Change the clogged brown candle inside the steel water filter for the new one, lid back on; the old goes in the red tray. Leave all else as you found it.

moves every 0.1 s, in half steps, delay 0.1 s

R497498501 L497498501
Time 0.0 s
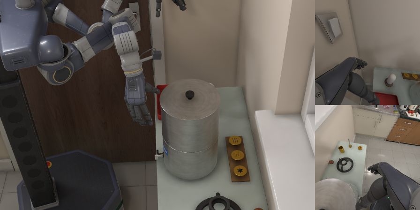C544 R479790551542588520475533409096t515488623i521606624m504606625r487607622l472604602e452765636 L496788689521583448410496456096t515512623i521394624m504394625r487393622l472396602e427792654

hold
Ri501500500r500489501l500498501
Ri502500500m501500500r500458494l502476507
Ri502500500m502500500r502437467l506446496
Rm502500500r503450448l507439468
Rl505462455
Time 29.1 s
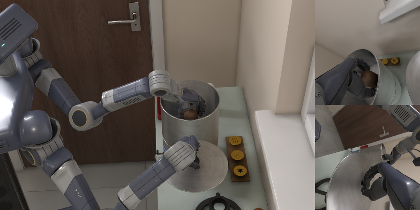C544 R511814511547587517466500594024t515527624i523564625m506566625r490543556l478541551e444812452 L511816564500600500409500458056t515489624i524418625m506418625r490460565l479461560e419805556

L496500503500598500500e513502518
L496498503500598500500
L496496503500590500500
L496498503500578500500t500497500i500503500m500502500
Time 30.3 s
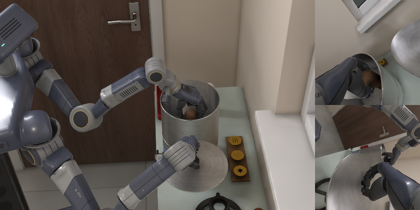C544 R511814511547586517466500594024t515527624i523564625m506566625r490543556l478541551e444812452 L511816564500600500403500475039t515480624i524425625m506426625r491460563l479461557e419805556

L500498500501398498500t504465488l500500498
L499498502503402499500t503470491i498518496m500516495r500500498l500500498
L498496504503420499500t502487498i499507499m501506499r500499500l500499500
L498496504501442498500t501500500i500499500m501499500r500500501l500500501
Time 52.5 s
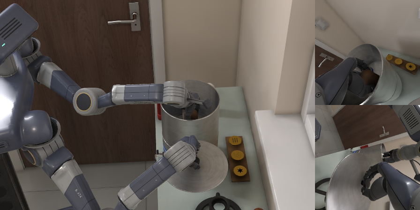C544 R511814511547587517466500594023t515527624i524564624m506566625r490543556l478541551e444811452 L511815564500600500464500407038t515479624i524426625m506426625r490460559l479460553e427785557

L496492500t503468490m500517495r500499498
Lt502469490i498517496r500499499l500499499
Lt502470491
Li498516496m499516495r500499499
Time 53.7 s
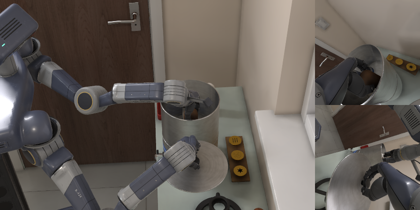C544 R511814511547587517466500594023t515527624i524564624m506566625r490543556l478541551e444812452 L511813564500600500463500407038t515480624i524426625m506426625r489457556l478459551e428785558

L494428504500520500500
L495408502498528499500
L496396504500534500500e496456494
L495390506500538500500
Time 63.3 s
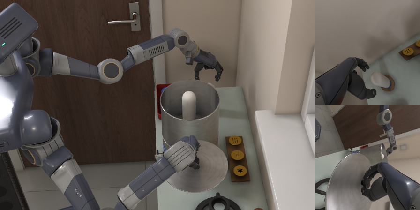C544 R511814511547586517466500594023t515527624i524564625m506566624r490543556l478541551e443812452 L531842645500600500401500490063t515492625i524414625m506414625r490460566l479460559e437799609

hold
hold
L501510494
L505522489498500499500
L504530491
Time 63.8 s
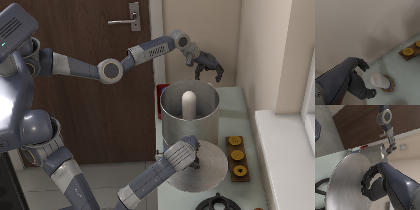C544 R511814511547586517466500594023t515527624i524564625m506566624r490543556l478541551e443812452 L532845644500600500401500490063t515492625i524414625m506414625r490460566l479460559e437799609

L502532496
L498536499
L496536500
L495532502
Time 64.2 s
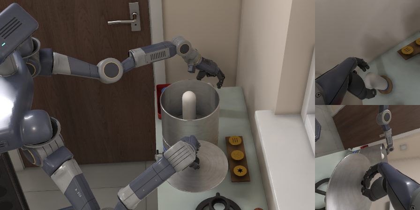C544 R511814511547587517466500594023t515527624i524564625m506566624r490543556l478541551e443812452 L533853643500600500401500490063t515492625i524414625m506414625r490460566l479460559e436800611

L495526502
L496514500
hold
hold
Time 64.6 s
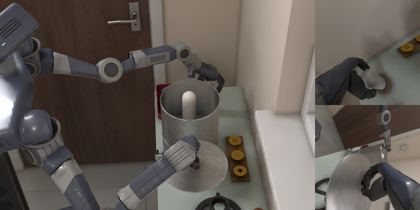C544 R511814511547587517466500594023t515527624i524564625m506566624r490543556l478541551e443812452 L533857643500600500401500490063t515492625i524414625m506414625r490460566l479460559e435801613

Lt500496500i500505500m500504500
Lt500488500i500513500m500512500
Li500513500m500512500
Lt500489500i500512500m500512500
Lt500499499i499500500m500501499
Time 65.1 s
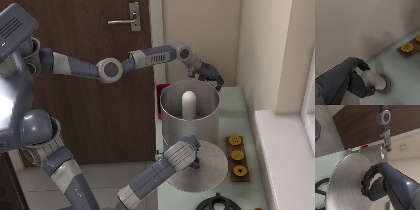C544 R511814511547587517466500594023t515527624i524564625m506566624r490543556l478541551e443812452 L533857643500600500401500490043t515483625i524426625m506425626r490460566l479460559e435801612

Lt501485497i499505499m500505498r500500498l500500499
Lt502471492i499511497m499511495r500500497l500500497
Lt503465490i499516496m499516495
Lt503467490i498516496r500500497l501499498
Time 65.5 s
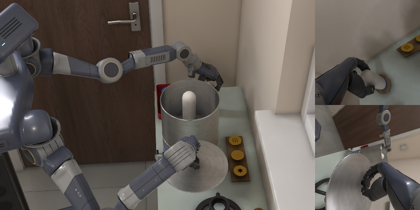C544 R511814511547587517466500594023t515527624i524564625m506566624r490543556l478541551e443812452 L533857643500600500401500490039t515481624i524426625m506426625r490460564l478460557e435801612

Lt504465488i498520495m500519494r500500497l501499498
Ll501499498
Lr500500497l500500498
Lt503465488l500500498
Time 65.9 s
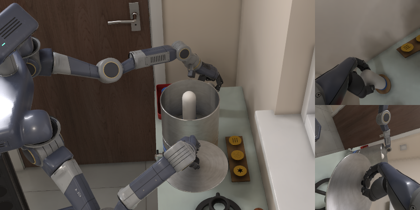C544 R511814511547587517466500594023t515527624i524564625m506566624r490543556l478541551e443812452 L533857643500600500401500490038t515480624i525427625m506426625r490460561l479459554e435801612

Li497519495r500499497l500500498
hold
L493496501r500499498l500499498
L491496500
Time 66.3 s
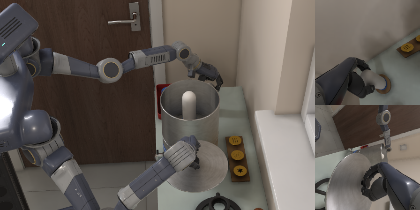C544 R511814511547587517466500594023t515527624i524564625m506566624r490543556l478541551e443812452 L533857643500600500401500490038t515481624i525427625m506426625r490459558l478459552e435801612

hold
Lr500499499
L496496500
hold
L496486500r500499499
L496466500
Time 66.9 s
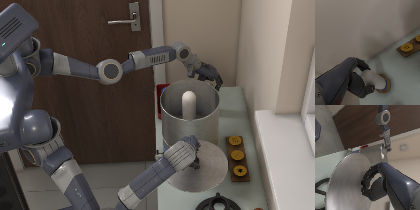C544 R511814511547587517466500594023t515527624i524564625m506566624r490543556l478541551e443812452 L533857643500600500401500490039t515481624i525427625m506426625r490458556l478458551e435802611

L494448499
L488438496500496500500
L482428487500490500500
L473416478500484500500e504500446
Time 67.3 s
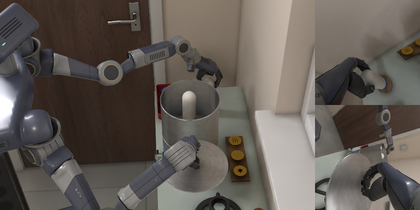C544 R511814511547587517466500594023t515527624i524564625m506566624r490543556l478541551e443812452 L532846642500600500401500487039t515481624i525427625m506426625r490457556l478458551e436802606

L467404472500480500500
L463400471500478500500
L463398471500478500500
L463398471499478502500
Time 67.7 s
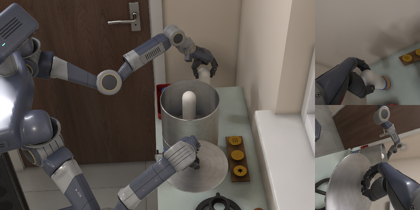C544 R511814511547587517466500594023t515527624i524564625m506566624r490543556l478541551e443812452 L525826636501600500404501473038t515481624i525427625m506426625r490457556l478458551e436801594

L465396471499476502500
L466396470499476502500e506460470
L464396469502478501500e508454470
L463398466502478501500e507450472
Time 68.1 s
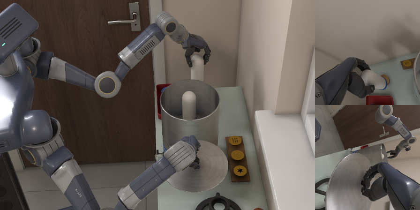C544 R511814511547587517466500594023t515527624i524564625m506566624r490543556l478541551e443812452 L518804629501600499410500457038t515481624i525427625m506426625r490457556l478458551e437794586

L465400463500478500500
L467402459500478500500
L468404453499480502500
L469410445499482502500
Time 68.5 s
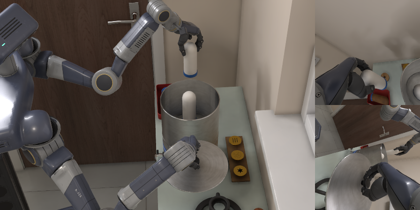C544 R511814511547587517466500594023t515527624i524564625m506566624r490543556l478541551e443812452 L511783620501600500418501442038t515481624i525427625m506426625r490457556l478458551e438783581

L473418433500484500500
L478428422500486500500
L485446410500492500500
L493470403
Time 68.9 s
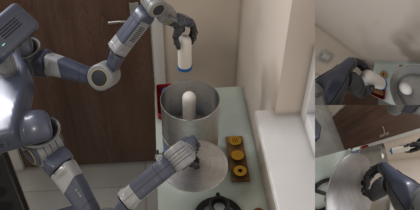C544 R511814511547587517466500594023t515527624i524564625m506566624r490543556l478541551e443812452 L507766604500600500425500433038t515481624i525427625m506426625r490457556l478458551e436772574

L502492398500502500500
L507506396500506500500e478488458
L511514398500510500500e478488460
L510516400498510499500
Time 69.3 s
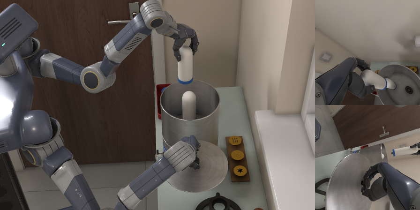C544 R511814511547587517466500594023t515527624i524564625m506566624r490543556l478541551e444812452 L508766581500600500424500435038t515481624i525427625m506426625r490457556l478458551e432769564

L508514417498508499500
L505510440
L502504465498502499500i497520494m500518494
L497500487498502499500
